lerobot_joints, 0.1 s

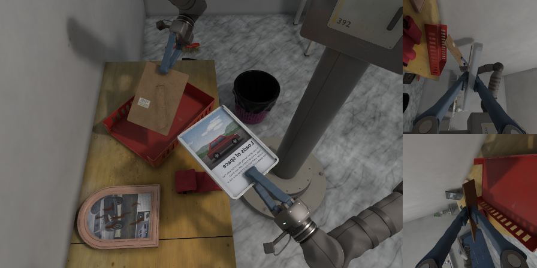R joints 102 29 133 129 67 142 40, 356 -493 211, 89 14 -43, -43 -6 -90, 2. L joints 50 14 -60 50 -59 95 -43, 546 -67 229, -28 -95 12, 4 11 99, 2. Camera 889 -7 901, -47 -29 -83, -55 84 1
{"right_j1.pos": 102.4, "right_j2.pos": 29.1, "right_j3.pos": 133.2, "right_j4.pos": 128.6, "right_j5.pos": 67.5, "right_j6.pos": 141.9, "right_j7.pos": 39.9, "right_grip.pos": 1, "left_j1.pos": 49.7, "left_j2.pos": 14.5, "left_j3.pos": -60.1, "left_j4.pos": 49.8, "left_j5.pos": -59.4, "left_j6.pos": 94.6, "left_j7.pos": -42.6, "left_grip.pos": 2}

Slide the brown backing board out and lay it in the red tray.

{"right_j1.pos": 101.0, "right_j2.pos": 29.6, "right_j3.pos": 134.4, "right_j4.pos": 127.5, "right_j5.pos": 68.1, "right_j6.pos": 141.9, "right_j7.pos": 39.8, "right_grip.pos": 0, "left_j1.pos": 49.6, "left_j2.pos": 14.4, "left_j3.pos": -60.0, "left_j4.pos": 49.7, "left_j5.pos": -59.3, "left_j6.pos": 94.7, "left_j7.pos": -42.8, "left_grip.pos": 0}
